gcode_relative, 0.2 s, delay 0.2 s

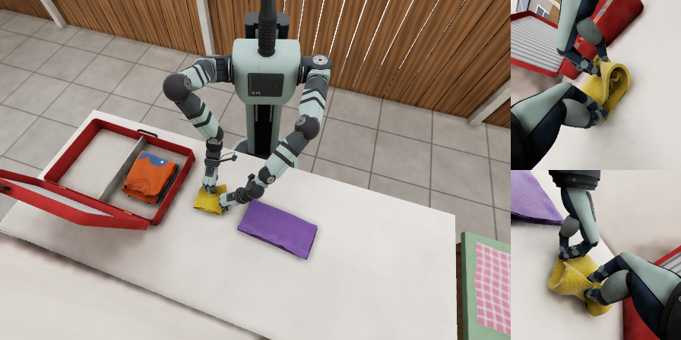R 499 -210 42, 27 -3 -96, 95 -17 27, 4, tips 7 24 104, 19 38 104, 5 42 107, -11 37 102. L 546 -153 14, 1 -15 -99, -7 99 -15, 0, tips 10 -39 102, 17 -36 103, 4 -41 106, -11 -38 102. Base. Camera 968 -15 1082, -48 -2 -87, -3 100 0

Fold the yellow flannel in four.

T1 G91 G1 X0.2 Y0.6 Z4.7 A0.0 B0.0 C0.0 S0.4
T2 G91 G1 X0.0 Y0.0 Z0.0 A0.0 B0.0 C0.0 S0.1
